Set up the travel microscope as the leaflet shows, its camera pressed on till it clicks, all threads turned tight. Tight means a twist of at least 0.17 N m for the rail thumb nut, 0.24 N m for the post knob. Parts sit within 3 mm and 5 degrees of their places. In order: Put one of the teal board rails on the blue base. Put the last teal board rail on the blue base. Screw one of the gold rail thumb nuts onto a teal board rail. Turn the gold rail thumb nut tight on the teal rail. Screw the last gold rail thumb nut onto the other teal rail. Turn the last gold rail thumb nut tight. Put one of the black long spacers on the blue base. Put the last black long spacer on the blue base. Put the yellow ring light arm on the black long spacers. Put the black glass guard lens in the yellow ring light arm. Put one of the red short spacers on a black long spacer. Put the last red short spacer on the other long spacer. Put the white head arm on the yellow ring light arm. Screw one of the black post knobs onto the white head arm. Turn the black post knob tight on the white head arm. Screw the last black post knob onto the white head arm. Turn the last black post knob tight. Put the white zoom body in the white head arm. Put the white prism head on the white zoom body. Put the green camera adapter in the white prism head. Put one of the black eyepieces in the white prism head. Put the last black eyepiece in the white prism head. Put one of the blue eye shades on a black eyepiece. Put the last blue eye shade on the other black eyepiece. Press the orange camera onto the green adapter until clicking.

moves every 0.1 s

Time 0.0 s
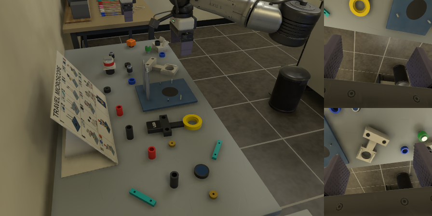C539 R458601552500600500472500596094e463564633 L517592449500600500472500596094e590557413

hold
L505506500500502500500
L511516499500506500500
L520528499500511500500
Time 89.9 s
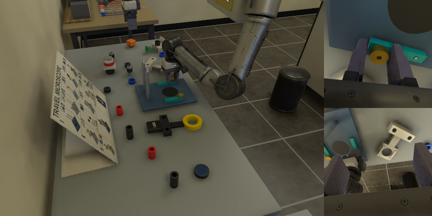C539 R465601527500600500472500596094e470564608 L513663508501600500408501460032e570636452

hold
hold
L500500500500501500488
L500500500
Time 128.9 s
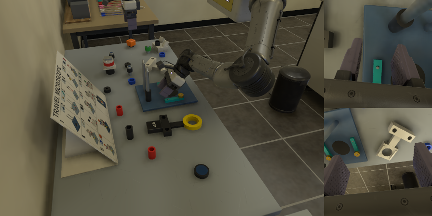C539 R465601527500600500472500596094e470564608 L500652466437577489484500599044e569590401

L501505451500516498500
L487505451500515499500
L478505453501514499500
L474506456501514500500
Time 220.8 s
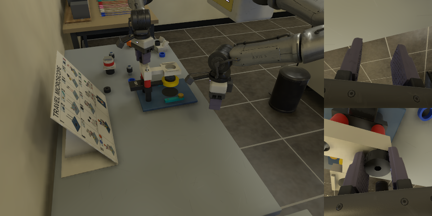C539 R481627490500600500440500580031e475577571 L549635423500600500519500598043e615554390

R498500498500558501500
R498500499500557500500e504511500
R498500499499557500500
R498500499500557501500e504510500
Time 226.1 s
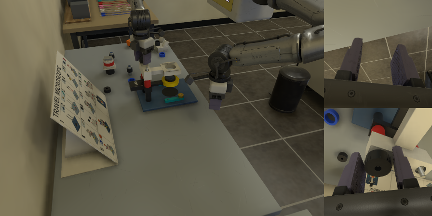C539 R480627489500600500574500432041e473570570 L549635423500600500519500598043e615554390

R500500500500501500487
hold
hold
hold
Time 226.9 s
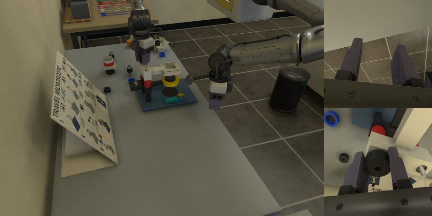C539 R480627489500600500569500427031e473569570 L549635423500600500519500598043e615554390

R500500500500543500500
R500500500500553500500
R500500500500555500500
R500500500500556500500
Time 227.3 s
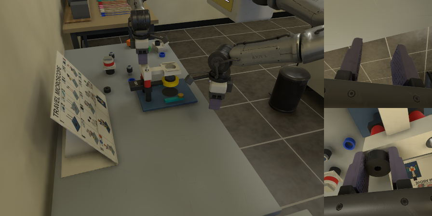C539 R480627490500600500500500400031e474572570 L549635423500600500519500598043e615554390

R500500499500556500500
R500500499500556500500e502506500
R500500499500555500500
R500500499500555500500
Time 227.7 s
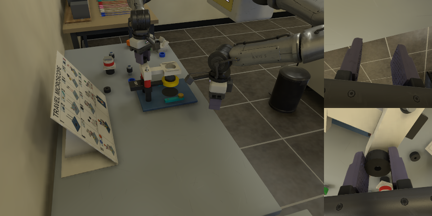C539 R480627490500600500428500430031e475575571 L549635423500600500519500598043e615554390

R500500499499555500500
R500500498499555500500
R500500498500555500500
R499500498500556500500e503508500
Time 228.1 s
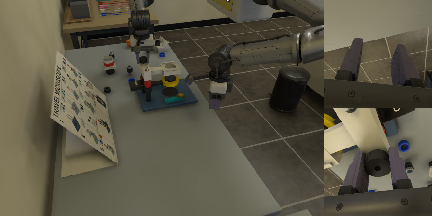C539 R480627490500600500400500503031e476580571 L549635423500600500519500598043e615554390

R499500498500556500500
R499500498500555500500
R499500498500555501500
R499500498500556501500
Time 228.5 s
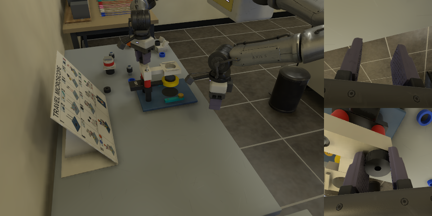C539 R480627490500600500432500573031e478585571 L549635423500600500519500598043e615554390

R498500498500556501500
R498500499499556500500
R498500499499551500500e505511500
R500500500500532500500
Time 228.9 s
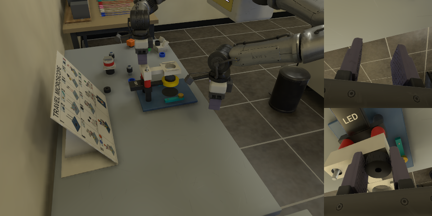C539 R480627490500600500498500600034e480591571 L549635423500600500519500598043e615554390

hold
hold
R501500499500501500500
hold
R501500499500501500517
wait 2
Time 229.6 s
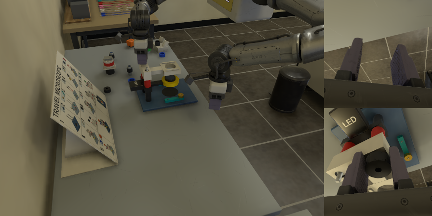C539 R480627490500600500503500600033e481591571 L549635423500600500519500598043e615554390

hold
hold
hold
hold
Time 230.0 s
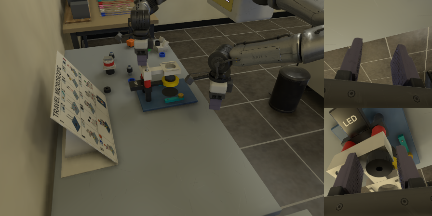C539 R480627489500600500504500600050e481591570 L549635423500600500519500598043e615554390

hold
R500497500
R499487501500499500500
R494475502499497501500
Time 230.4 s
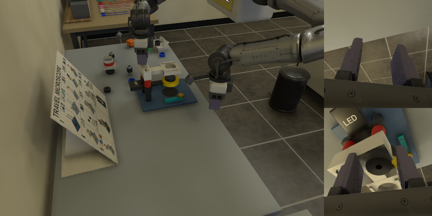C539 R480625489500600500503500600050e480590570 L549635423500600500519500598043e615554390

R479470507498489502500
R463475512496480503500
R455495515494473504500
R456517516494470505500
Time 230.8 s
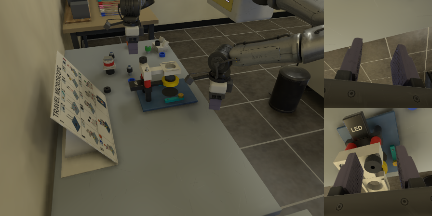C539 R467617493497600494478505597050e476583577 L549635423500600500519500598043e615554390

R463535513494470506500
R468545510495472506500
R471549509496474507500
R473550509496475507500e505513511
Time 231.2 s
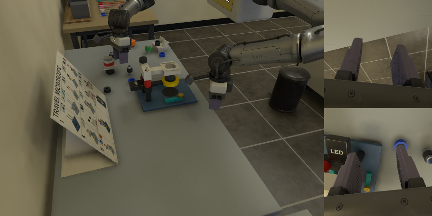C539 R454631498493599485444509583050e477588584 L549635423500600500519500598043e615554390

R474550509496475508500
R474549508496476508500
R476545507497478508500
R480539506497481507500
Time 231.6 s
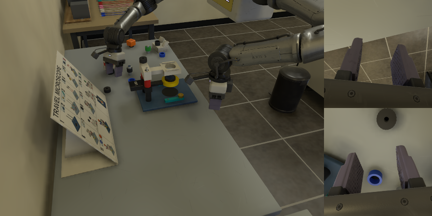C539 R441653502489596476416504554050e479594586 L549635423500600500519500598043e615554390

R485530505498485506500
R489521504499490504500
R495510501499495502500
hold
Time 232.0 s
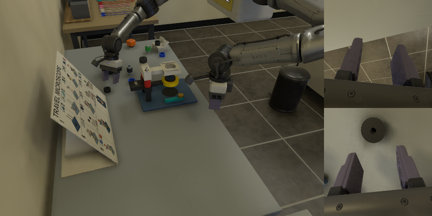C539 R437663503488595472408500540050e481597585 L549635423500600500519500598043e615554390

R500500499
hold
hold
R498506495
R496512490
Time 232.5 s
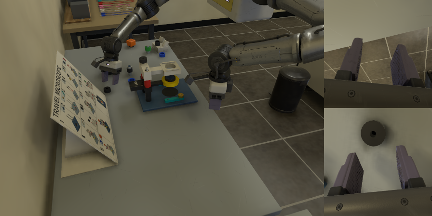C539 R436665502488595472408500540050e482597583 L549635423500600500519500598043e615554390

R494514484
R492511481
R492508483
R494505486
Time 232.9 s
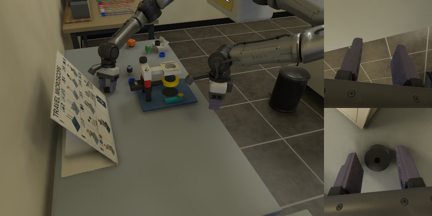C539 R433669495488595472408500540050e485598571 L549635423500600500519500598043e615554390

R497503493
R499501498
hold
hold
